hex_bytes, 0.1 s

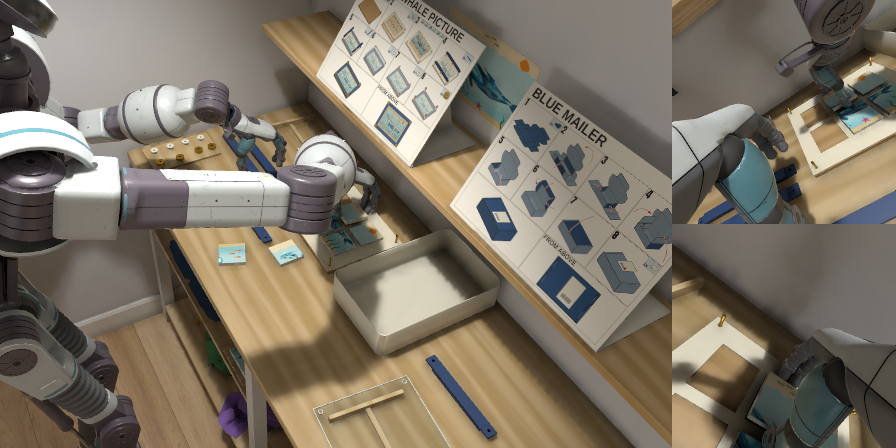R 116 1301 1457, -3 99 -12, 88 9 48, 68, tips 22 11 153, 33 100 154, 9 101 155. L -142 1202 1514, 1 100 0, -86 1 -51, 82, tips 21 -7 153, 33 -109 154, 9 -109 154. Base. Camera 1342, 4 68 73, 100 -5 0

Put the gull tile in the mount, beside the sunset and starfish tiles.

8008008008008008005A88057E48008008288008008288008008008008008008004EB800800800800800800800800800800800800
